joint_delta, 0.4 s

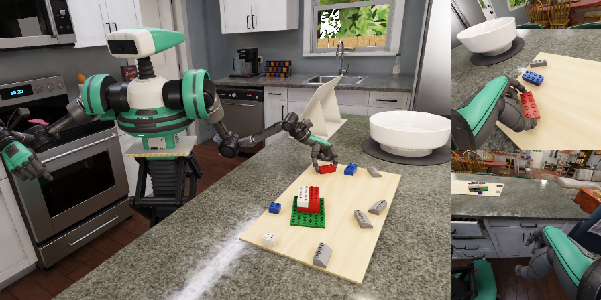R joints 33 55 -11 106 100 -87 -1, 422 -220 1077, -34 36 -87, 74 67 -1, 31, tips 15 15 124, 15 79 125, 7 44 74, -10 40 66, -21 39 60. L joints -21 10 76 121 12 -81 61, 107 693 947, 38 17 -91, 40 -92 0, 38, tips 14 -10 124, 17 -81 126, 6 -44 70, -10 -40 63, -21 -40 56. Torso joints 312. Base. Camera 1230 483 1468, -92 -14 -36, -13 99 -7

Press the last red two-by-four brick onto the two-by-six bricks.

R500500500500500500500501t500500500i500500500m500500500r500500500l500499500 L503521508515509465498485t505454487i503546484m500500496r500500496l500500498 B500500500
